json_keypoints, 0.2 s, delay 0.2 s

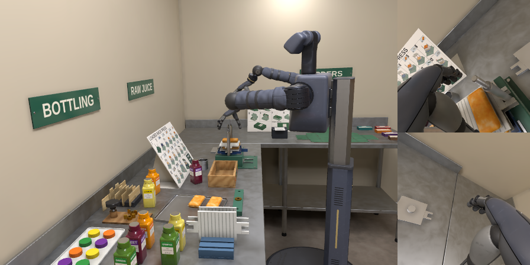R 540 -450 1167, 0 0 -100, 100 0 0, 96, tips 15 -24 116, 21 118 117, 4 118 118, -13 119 114, -27 114 95. L 523 -141 1031, -2 7 -100, -96 -27 0, 96, tips 18 15 122, 21 -111 122, 4 -111 124, -12 -111 120, -27 -106 101. Base. Camera -156 1631 1414, 44 -87 -21, -90 -44 -5
{"right": {"points": [540.4, -450.2, 1287.2, 482.3, -450.0, 1167.2, 598.3, -450.2, 1167.1], "thumb": [15.3, -24.4, 116.1], "index": [21.2, 117.5, 117.2], "middle": [3.7, 118.3, 118.3], "ring": [-12.7, 118.9, 114.0], "little": [-27.3, 113.5, 95.4]}, "left": {"points": [525.4, -149.4, 1150.7, 466.9, -156.4, 1031.1, 578.7, -125.4, 1030.9], "thumb": [18.0, 14.9, 121.6], "index": [21.3, -110.8, 121.7], "middle": [4.3, -110.6, 123.6], "ring": [-12.1, -110.9, 119.6], "little": [-27.4, -105.7, 101.2]}, "base": [0.0, 0.0, 0.000]}

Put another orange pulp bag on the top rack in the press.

{"right": {"points": [540.6, -450.1, 1287.1, 482.4, -450.0, 1167.2, 598.4, -450.1, 1167.0], "thumb": [15.3, -24.5, 116.0], "middle": [3.8, 118.5, 117.8], "ring": [-12.7, 118.8, 114.4], "little": [-27.9, 115.2, 93.4]}, "left": {"points": [525.5, -149.3, 1150.5, 496.9, -148.1, 1030.9, 549.0, -133.7, 1030.8], "thumb": [61.8, -100.0, 76.0], "index": [26.3, -141.5, 99.1], "middle": [4.3, -148.6, 106.8], "ring": [-17.0, -139.8, 102.5], "little": [-38.9, -121.5, 86.9]}, "base": [-0.1, 0.0, -0.001]}
